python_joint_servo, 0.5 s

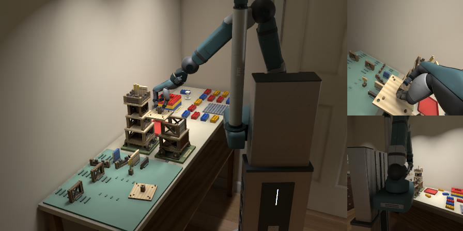R joints -85 6 128 4 26, 75 490 262, -26 15 -95, 43 90 3, 3, tips 15 32 124, 16 56 126, 6 45 62. Torso joints 676. Base. Camera -1369 361 931, 90 4 -44, 3 -100 -3
arm.servo_j([-1.485, 0.100, 2.240, 0.074, 0.460])
arm.gripper.move(0.003)
arm.move_thumb(0.015, 0.032, 0.124)
arm.move_index(0.016, 0.056, 0.126)
arm.move_middle(0.006, 0.045, 0.062)
torso.move(0.676)
base.move(0.000, 0.000, 0.000)

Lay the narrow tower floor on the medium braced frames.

arm.servo_j([-1.488, 0.099, 2.241, 0.074, 0.462])
arm.gripper.move(0.000)
arm.move_thumb(0.016, 0.043, 0.122)
arm.move_index(0.018, 0.045, 0.123)
base.move(0.056, 0.002, 0.058)
